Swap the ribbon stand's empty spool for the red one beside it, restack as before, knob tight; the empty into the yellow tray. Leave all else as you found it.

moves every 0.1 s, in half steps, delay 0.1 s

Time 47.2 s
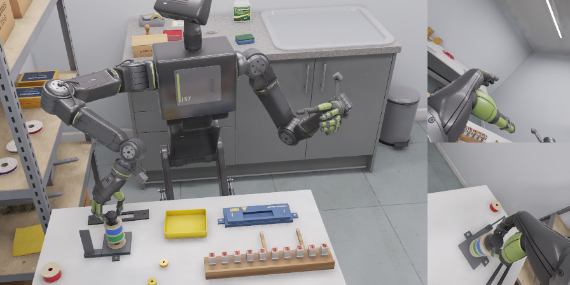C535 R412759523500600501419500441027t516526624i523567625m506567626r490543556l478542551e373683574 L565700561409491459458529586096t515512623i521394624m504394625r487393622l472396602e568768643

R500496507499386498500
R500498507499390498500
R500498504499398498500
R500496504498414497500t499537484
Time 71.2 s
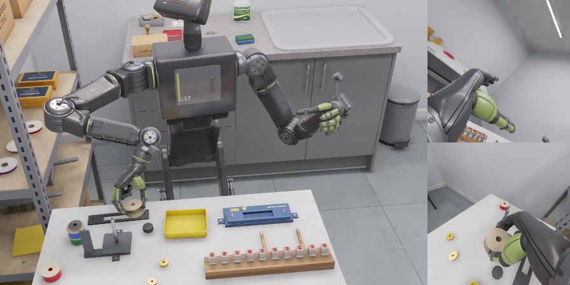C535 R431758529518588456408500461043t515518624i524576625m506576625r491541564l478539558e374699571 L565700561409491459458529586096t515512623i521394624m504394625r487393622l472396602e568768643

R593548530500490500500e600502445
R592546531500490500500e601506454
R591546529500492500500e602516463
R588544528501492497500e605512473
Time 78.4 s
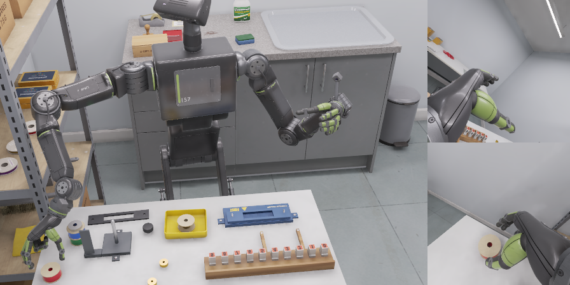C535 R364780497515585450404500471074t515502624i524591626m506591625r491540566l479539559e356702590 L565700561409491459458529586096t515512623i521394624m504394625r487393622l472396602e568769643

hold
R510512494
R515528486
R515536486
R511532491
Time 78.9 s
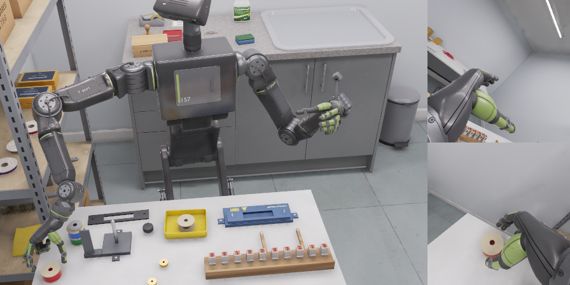C535 R365782496516585450404500470074t515502624i524591626m506591625r491540566l479539559e358703587 L565700561409491459458529586096t515512623i521394624m504394625r487393622l472396602e568769643

R505518497
hold
hold
hold
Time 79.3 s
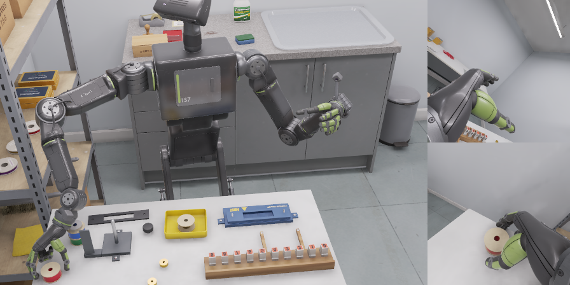C535 R367788494515585450404500471074t515502624i524591626m506591625r491540566l479539559e360705585 L565700561409491459458529586096t515512623i521394624m504394625r487393622l472396602e568769643

hold
hold
R500498500t500506500i500496500m500495500
R498498501
Rt500506500i500496500m500495500
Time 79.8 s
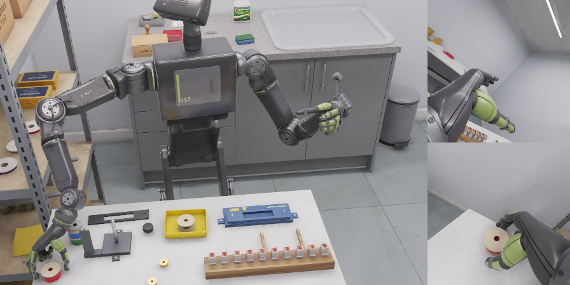C535 R367788494515585450404500471072t515504624i524591626m506590625r491540566l479539559e360705585 L565700561409491459458529586096t515512623i521394624m504394625r487393622l472396602e568769643

R499498503t500505500i500496500m500495500
Rt500505500i500496500m500495500
Rt500505500i500496500m500495500
Rt500504500i500496500m500495500
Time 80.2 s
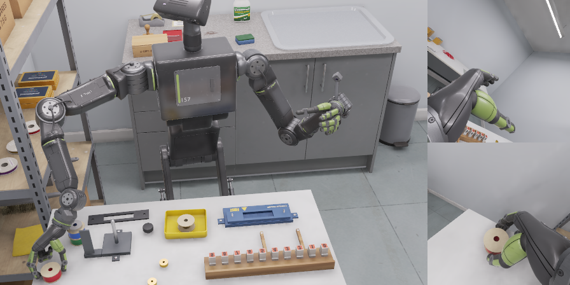C535 R367788494515585450404500471058t515511624i524585626m506583625r491540566l479539559e360705585 L565700561409491459458529586096t515512623i521394624m504394625r487393622l472396602e568769643

Rt500499500i500495500m500499500
Ri500495500
Ri500495500
R501496502t501506500i499499500m500497500
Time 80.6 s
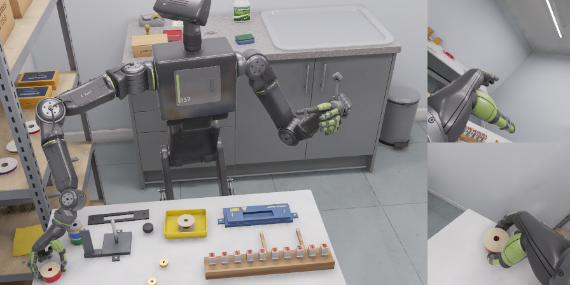C535 R367788494515585450404500471055t515511624i524580626m506581626r491540566l479539559e360705585 L565700561409491459458529586096t515512623i521394624m504394625r487393622l472396602e568769643

R501490502t501513499i499497499m500494499r499501498l500500498
R501468502t501520498i499494499m500492498r500500497l501500497
R502442503i499492499m500492498r500500497e488474512
R509416506t501518498i499490499m500490498r500500497l501501497
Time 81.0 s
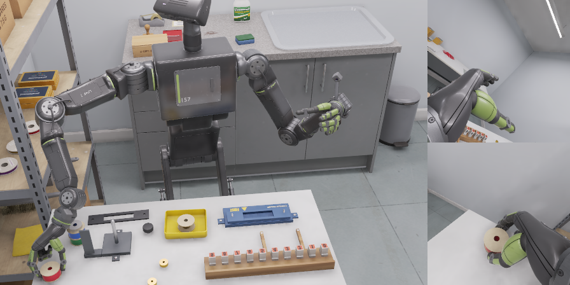C535 R367786494515585450404500471052t515513624i524580625m506580625r490540564l479539558e360704585 L565700561409491459458529586096t515512623i521394624m504394625r487393622l472396602e568769643

R517400513r500500497
R532400522r500500497l500500498
R547406530t501518497r500500497l500500498
R562428539
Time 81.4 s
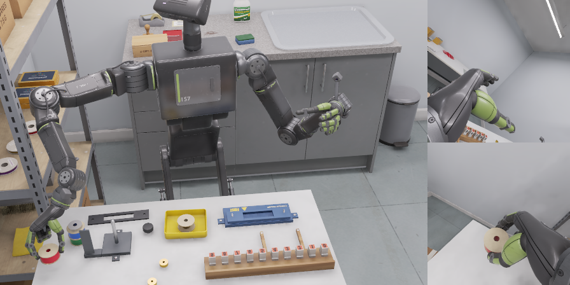C535 R370766497515585450404500471051t515513625i523579625m506579625r490540561l479540555e355698592 L565700561409491459458529586096t515512623i521394624m504394625r487393622l472396602e568768643

R577448549500498500500i500491499r500501497l500501498
R587464554
R589472558500498500500e507488489
R592476558r499501499l500501499e516484476
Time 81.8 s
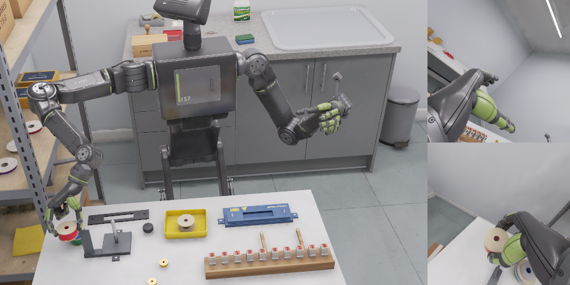C535 R385754506515585450405500470051t515513624i524579625m506579625r490541557l479541552e354695594 L565700561409491459458529586096t515512623i521394624m504394625r487393622l472396602e568768643

R592480558500498500500e521484469
R589492558e525490464
R581506551r500502499e530494458 Le499502498
R554524535502498499500e526504465
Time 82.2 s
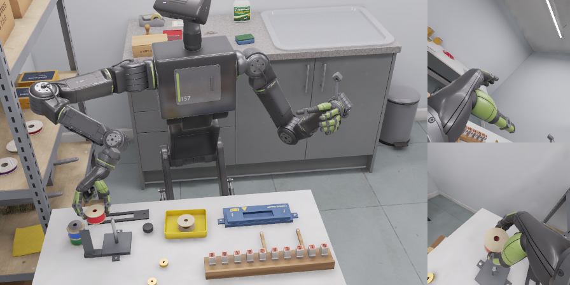C535 R404751519516585450405499469051t515513624i524579625m506579625r490542557l478542551e358692588 L565700561409491459458529586096t515512623i521394624m504394625r487393622l472396602e568768643

R528532518e519508477
R508528509e508508490
hold
hold
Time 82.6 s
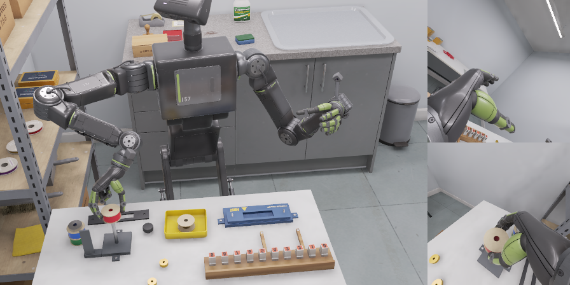C535 R412756523516586451405500468051t515513624i524579625m506579625r490543556l478542551e362694583 L565700561409491459458529586096t515512623i521394624m504394625r487393622l472396602e568769643

hold
hold
hold
hold
R498498501
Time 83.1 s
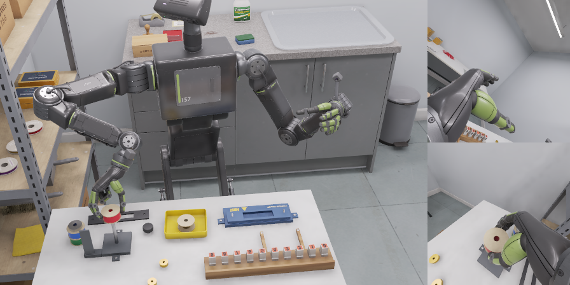C535 R412756523517586451405500468051t515513624i524579625m506579625r490543556l478542551e362694583 L565700561409491459458529586096t515512623i521394624m504394625r487393622l472396602e568769643

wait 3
R499498503501500502500
R501500502
R501502502504500502500
R501504502504500502500
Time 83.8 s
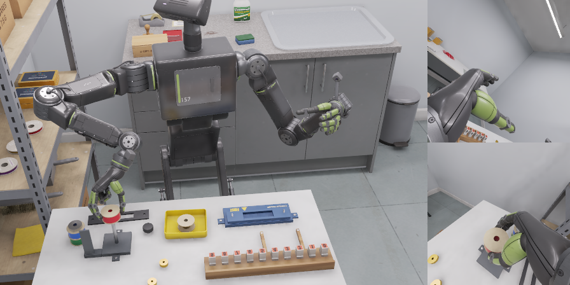C535 R411757523516586451405499468051t515513624i524579625m506579625r490543556l478542551e362694583 L565700561409491459458529586096t515512623i521394624m504394625r487393622l472396602e568769643

R501508502
R499514503
R499518503
R499518503
